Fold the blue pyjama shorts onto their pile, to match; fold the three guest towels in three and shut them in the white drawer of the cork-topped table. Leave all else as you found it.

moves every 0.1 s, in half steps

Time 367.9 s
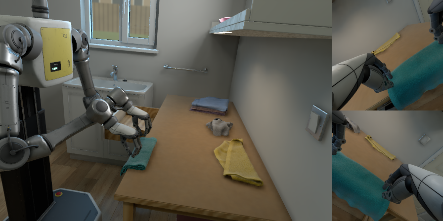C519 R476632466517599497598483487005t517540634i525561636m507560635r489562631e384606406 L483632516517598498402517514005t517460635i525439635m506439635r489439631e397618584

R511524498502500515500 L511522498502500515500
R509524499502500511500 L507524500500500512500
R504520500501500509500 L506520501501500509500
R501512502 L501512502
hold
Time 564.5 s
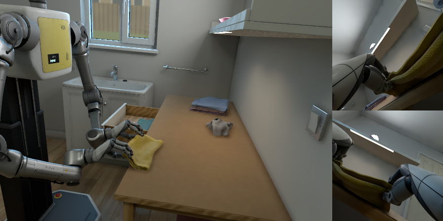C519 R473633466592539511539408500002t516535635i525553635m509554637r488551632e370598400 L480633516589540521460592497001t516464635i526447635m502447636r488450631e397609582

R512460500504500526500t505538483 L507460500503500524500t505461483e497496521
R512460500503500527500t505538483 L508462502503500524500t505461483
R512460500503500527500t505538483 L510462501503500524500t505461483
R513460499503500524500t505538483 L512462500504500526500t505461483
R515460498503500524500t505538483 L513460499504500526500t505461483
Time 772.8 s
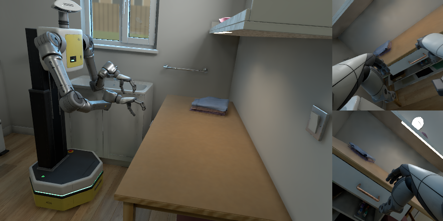C519 R464641628560579492579439489074t511506634i525596636m507596636r489596631e376610555 L439620675526597500403526500060t512487634i525411636m507411636r489410631e359628734

R457458480502500511500
R457460480502502511500
R457460480502502511500e489492474
R458460482499502510500e492490476
R464466485501500509500e494492480
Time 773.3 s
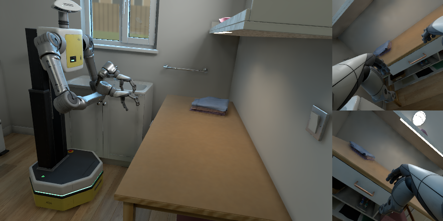C519 R453631622552585493584447488075t511505634i525596636m507596636r489597631e372608547 L439620675526597500403526500060t512487634i525411636m507411636r489410631e359628734

R473474491500500507500e494496487
R485486495e497498495
R494494499e500498500
hold
hold
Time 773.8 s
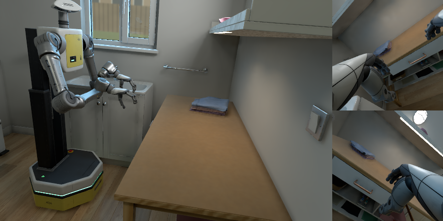C519 R449628621550587493586450488075t511505634i525596636m507596636r489597631e371607546 L439620675526597500403526499060t512487634i525411636m507411636r489410631e359628734

hold
hold
hold
hold
hold
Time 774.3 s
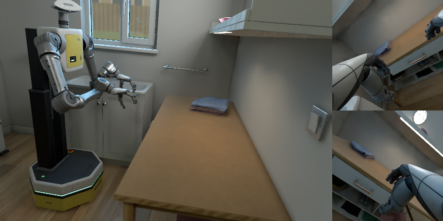C519 R449628621550587493586450488075t511505634i525596636m507596636r489597631e371607546 L439620675526597500403526500060t512487634i525411636m507411636r489410631e359628734

done
